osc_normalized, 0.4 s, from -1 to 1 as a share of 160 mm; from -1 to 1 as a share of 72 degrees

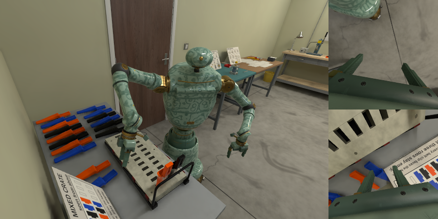R 554 -472 891, 31 -24 -92, 93 30 23, 52. L 339 326 627, 0 0 -100, 0 100 0, 110. Base. Camera 1149 -400 1515, -85 16 -49, 16 99 6

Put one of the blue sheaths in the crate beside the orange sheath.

[-0.048, -0.261, -0.158, -0.151, 0.025, 0.165, 0.06, 0.000, 0.000, 0.000, 0.000, 0.000, 0.000, -1.00, 0.000, 0.000, 0.000]
